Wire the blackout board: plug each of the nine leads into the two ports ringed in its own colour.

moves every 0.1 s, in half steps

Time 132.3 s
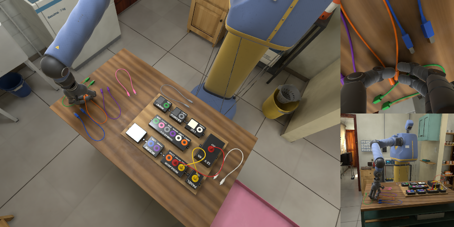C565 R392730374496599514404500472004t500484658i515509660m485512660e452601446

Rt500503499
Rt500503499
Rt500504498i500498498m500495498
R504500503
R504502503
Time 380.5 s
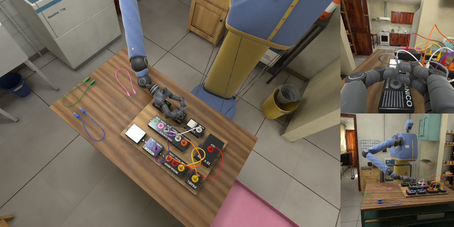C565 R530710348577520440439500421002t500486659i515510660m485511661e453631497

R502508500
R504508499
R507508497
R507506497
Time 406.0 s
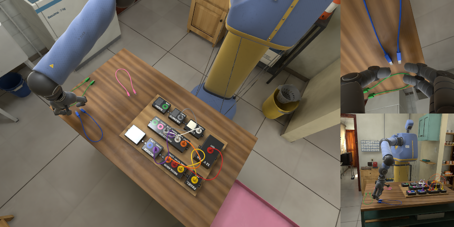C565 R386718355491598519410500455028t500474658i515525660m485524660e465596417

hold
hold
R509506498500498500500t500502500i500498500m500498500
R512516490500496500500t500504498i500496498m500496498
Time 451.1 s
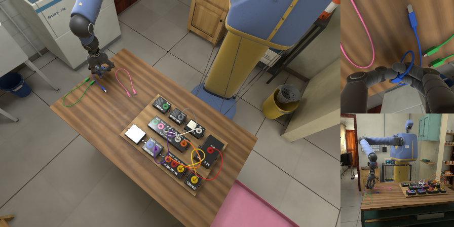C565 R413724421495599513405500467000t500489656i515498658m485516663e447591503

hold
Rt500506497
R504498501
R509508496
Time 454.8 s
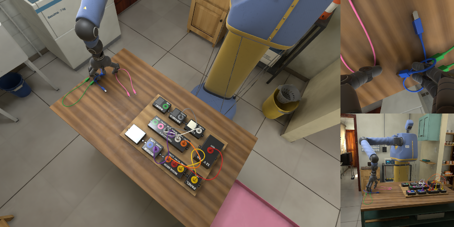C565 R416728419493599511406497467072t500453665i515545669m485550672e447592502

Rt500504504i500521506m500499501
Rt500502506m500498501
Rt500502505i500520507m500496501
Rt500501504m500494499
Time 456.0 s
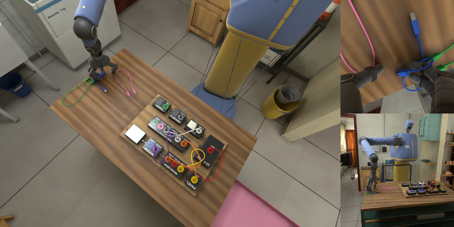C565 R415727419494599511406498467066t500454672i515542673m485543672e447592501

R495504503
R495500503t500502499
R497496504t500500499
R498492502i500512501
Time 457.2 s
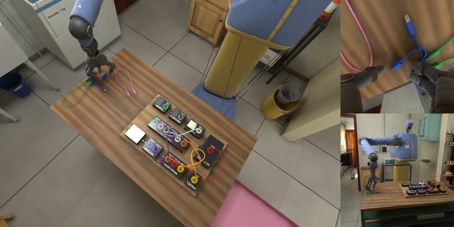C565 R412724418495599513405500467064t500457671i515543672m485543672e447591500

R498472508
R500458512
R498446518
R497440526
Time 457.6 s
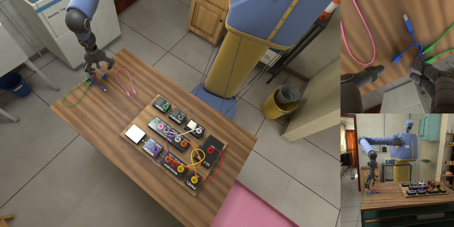C565 R411716421495599513405499467064t500457671i515543672m485543672e447590505

R499446526
R502458521
R503474513
hold
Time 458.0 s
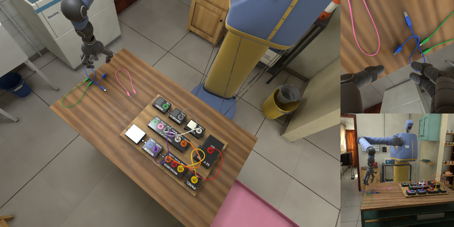C565 R411708425495599513405499467064t500457671i515543672m485543672e448589511

R502496502
hold
hold
hold
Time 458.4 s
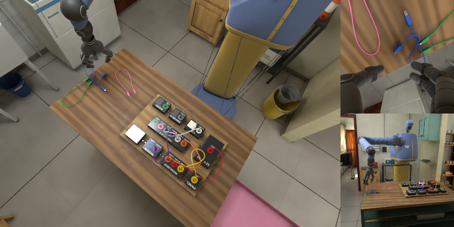C565 R411708425495599513405500467064t500457671i515543672m485543672e448589511

R505496497498488498500t500504496i500492489m500492489
R508496491499472496500t500511488i500488488m500488488
R510496482498446491500t500511489i500489490m500489491e498492491
R514496472495424487500i500490496m500490496
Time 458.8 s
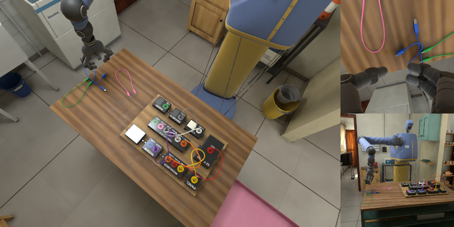C565 R412708422497599510419503441041t500467660i515531661m485531661e448588511

R515494464493410486500t500503497m500494499
R518496461492404488500t500502499i500494499m500495499
R521496459492402490500t500503500i500497500m500497500
R521496457492400490500t500505501e494494478
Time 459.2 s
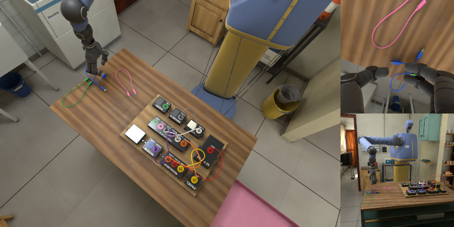C565 R416708413501600504477504403032t500471658i515525660m485525660e448588508

R519496459489400492500t500502499i500496499m500496499e499492475
R519496459489400494500t500503500i500499500m500499500e496494479
R521496459489400496500t500505497i500496498m500496498e496498479
R521496457489398496500t500502500i500501500m500501500e495494473
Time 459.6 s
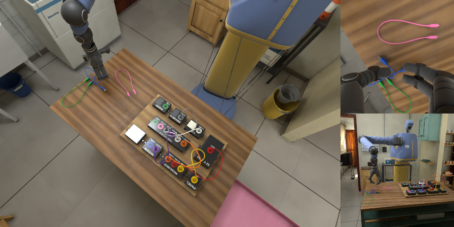C565 R419708404505600498548496413024t500475657i515522659m485522659e447586504

R519498459486398497500t500500501
R519496459486400499500
R521496459486400499500t500499501
R521496457484398501500m500501501e498492469
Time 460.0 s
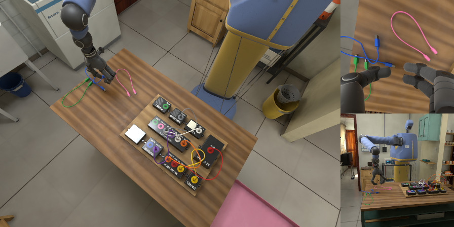C565 R423708395510599493595489470026t500475659i515523660m485524659e447585499

R519496459483400503500
R519494459483400505500
R518496461483400505500
R518496463483402505500e499494465
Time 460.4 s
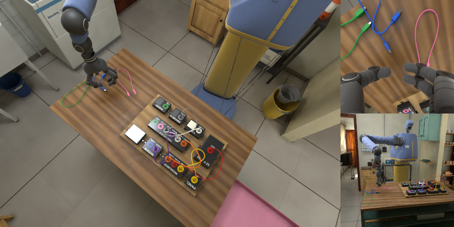C565 R426708386514599489590492543027t500475659i515523660m485524660e446583493

R514496470483416505500e500492471
R511496478485434505500e500492480
R508496491491460504500
R505496497496482501500
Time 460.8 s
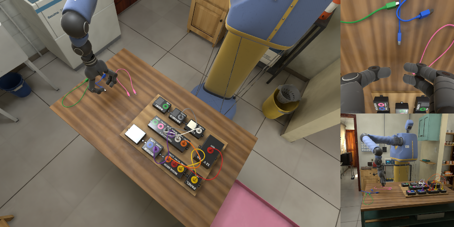C565 R428708382516598487565499576027t500475659i515523660m485524660e446581490

R504496499498494500500
hold
hold
hold
R494514509t500502499i500499500m500499499
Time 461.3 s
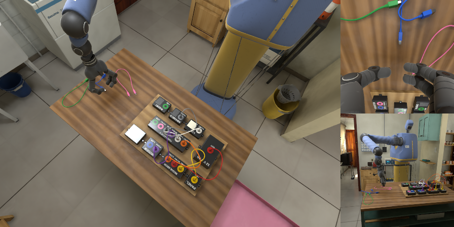C565 R428708382516598487564500577027t500475659i515523660m485524660e446581490

R484530519t500505498i500497499m500496498
R469540532500498502500t500503499i500499500m500498499
R459538541498496502500t500505498i500496499m500495499
R454538548t500498501i500501501m500501501e501534515
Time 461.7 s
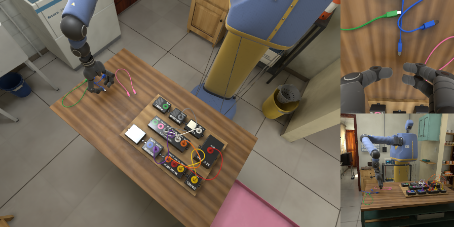C565 R421716387516598487563500578020t500478657i515522659m485521659e446584491

R455536548500496500500
R466538538
R477534522500498502500
R490530510
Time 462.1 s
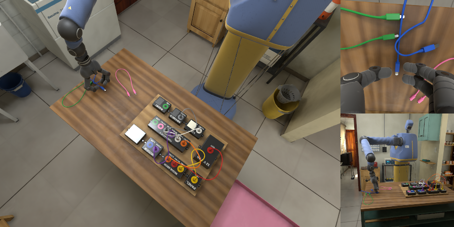C565 R413725395517598487561500579024t500476658i515522660m485522660e446589493

R499522504
R504516501
R504512501
R504508501
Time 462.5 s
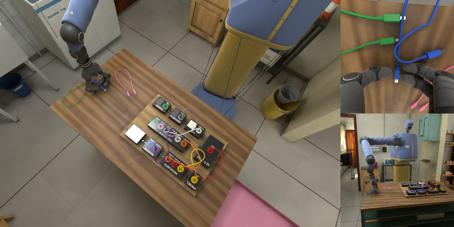C565 R413730395516598487561500579024t500476658i515522660m485523660e446591492

R502504500
hold
hold
R502500502t500504500i500497501m500496500
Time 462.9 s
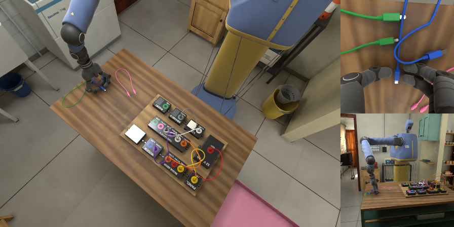C565 R413730395516598487561500579024t500476658i515523659m485523660e446591491

Rt500505500i500496501m500495500
hold
Rt500503500i500496501m500495500
Rt500503500i500497501m500495500
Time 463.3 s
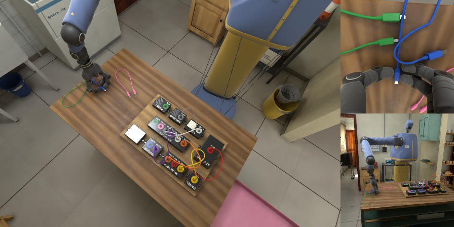C565 R413730396516598487561500579014t500481658i515518659m485518660e446591491

Ri500497501m500495500
Rt500503500i500497501m500495500
Rt500499500i500497501m500500501
Ri500497502m500501500
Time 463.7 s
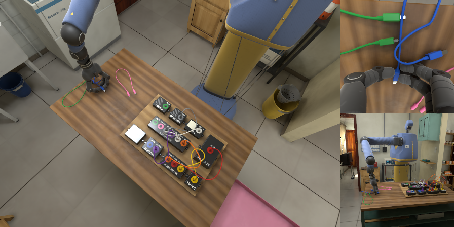C565 R413730395516598487561500579008t500483659i515515659m485513660e446591491

R502500500i500497502
Ri500497501
Ri500497501
Ri500496501
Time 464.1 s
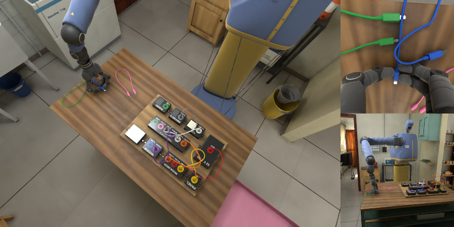C565 R413730395516598487561500579009t500482658i515511659m485515660e446591491

hold
Ri500497501
Ri500497501
Rt500504499i500499500m500497499
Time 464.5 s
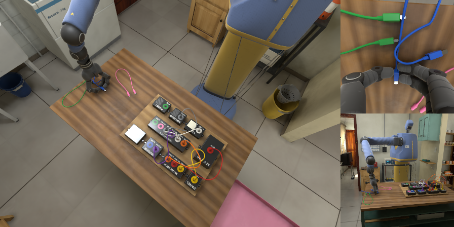C565 R413730395516598488561500579008t500481659i515509659m485515660e446591491

Rt500511495i500494497m500491496
Rt500518490i500489494m500486493
Rt500518489i500486493m500485492
Rt500518489m500485492
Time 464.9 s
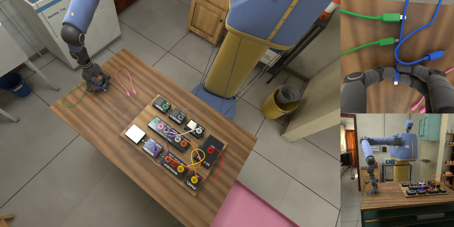C565 R413730395516598488561500579004t500485658i515509658m485513660e446591491

hold
hold
Ri500486493
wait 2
R504496501
R504494499
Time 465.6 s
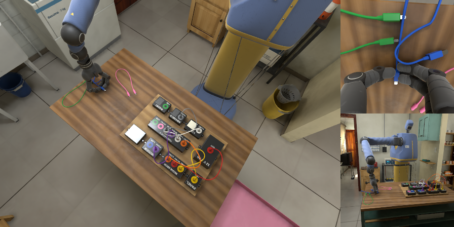C565 R413730395516598487561500579003t500485658i515508658m485513660e446591491

R512496492
R522496484t500515491i500488494m500487493
R530488473t500513492i500490495m500489494
R535470468496500501500
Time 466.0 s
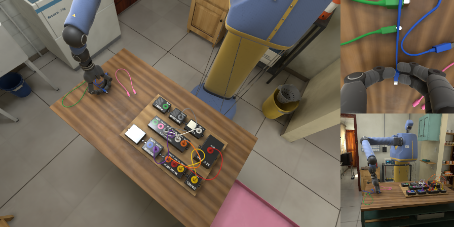C565 R417729391516598487561501579004t500485658i515508659m485513660e446591490

R527426477487504502500
R516384491481510504500t500514492i500489495m500488494
R508354500478522510500e512476611
R504346501478534516500t500516490i500487493m500486493e516482613
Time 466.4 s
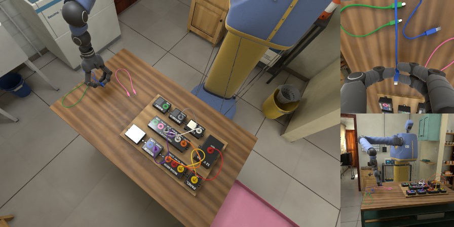C565 R419705388507596472569515571004t500484659i515508659m485513660e448587507

R502344490480544518500t500518489i500486492m500484492e517492595
R497342475480552520500t500519488i500485492m500484491e515496568
R491340445477552522500e506490522
R484340419477552524500m500484491e497476483
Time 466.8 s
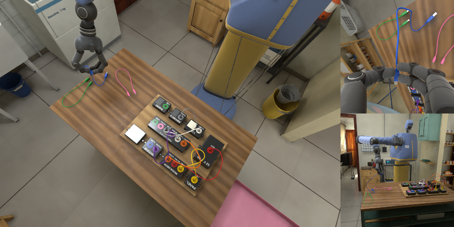C565 R417672380480589459585536538003t500485659i515508659m485513660e451585522

R476342389473552523500
R470346369469552520500
R466366356466554516500
R465390350465556511500e488450357
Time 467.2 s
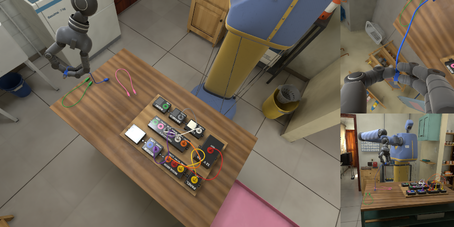C565 R409642353453575454586550494003t500485659i515508660m485513660e448577504

R465430352466558505500e496456342
R467464363468556498500e504468342
R468490367473550492500e513482337
R469500373478544489500e522488341
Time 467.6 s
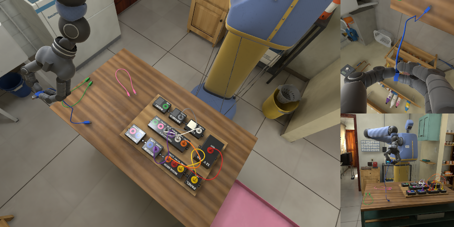C565 R400635323439569461578541452003t500485659i515508659m485512660e448568471

R481514394486532491500
R494524419493520493500
R515540454489512492500
R534546484477508491500
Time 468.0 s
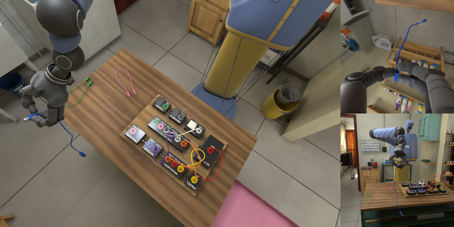C565 R400642308439570464572531438003t500485659i515508659m485512660e452569449

R551550508460510488500
R563550521445516481500
R570552527436520473500e475562601
R571550523433522466500
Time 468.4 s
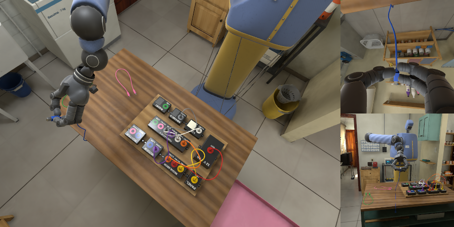C565 R411651311442562448566499425003t500485659i515508659m485512660e448580465

R573552521435524460500
R572552519435524456500
R574554519436524452500
R571554523437524448500e499550565
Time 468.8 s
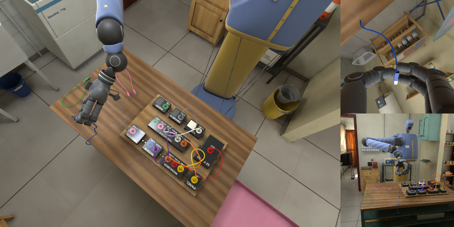C565 R428663315449550430538440429003t500485659i515508659m485512660e446593482

R571552521438524444500e502544549
R574554519439524441500e505550538
R576564518439526437500e505558526
R574572519442526433500e506556509
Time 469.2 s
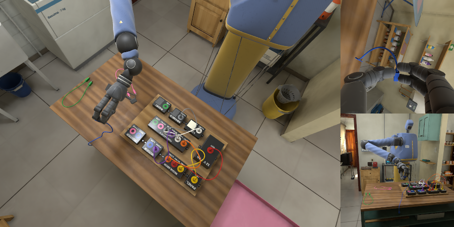C565 R441673318453540422498411455003t500485659i515508659m485512660e447602490

R576580518443528431500e507562493
R576582516443530429500
R581582512442532425500
R581572512440532424500e519590465
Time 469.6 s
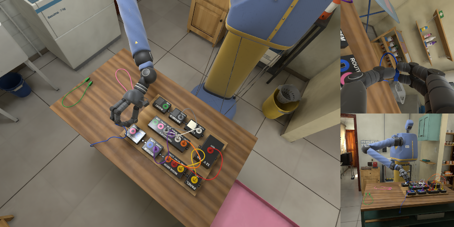C565 R458691322453531417439421505003t500485659i515508659m485512660e449616487

R584558511436534422500e525598456
R584546509435536419500e533608450
R575542505439536426500e537608446
R561540502448534436500e542602445
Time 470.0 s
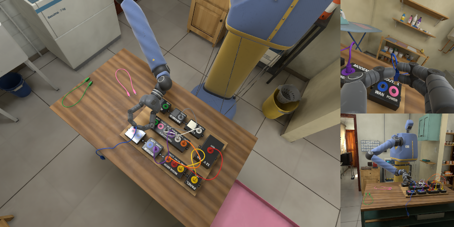C565 R472700323448523418416469545003t500485659i515508659m485512660e455636478

R538536493460528455500e539584449
R513530484476520477500
R495518474489512492500
R485510472
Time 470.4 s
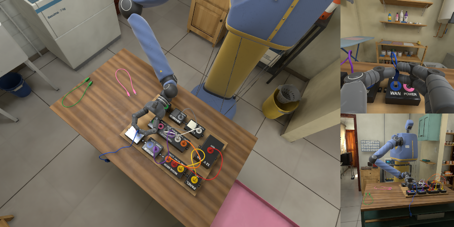C565 R475707319440520422421499561003t500485659i515507659m485512660e461649469

R486502477t500517489i500487493m500485492
R493498486t500514492i500489495m500488494
R497496493
Rt500515491
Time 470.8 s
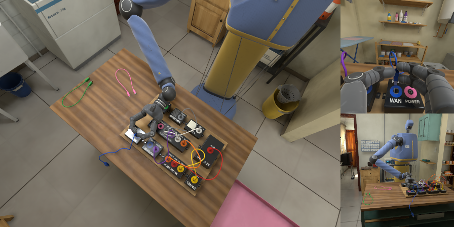C565 R472707316440520422421499561003t500484659i515507660m485512661e461650467

hold
hold
hold
hold
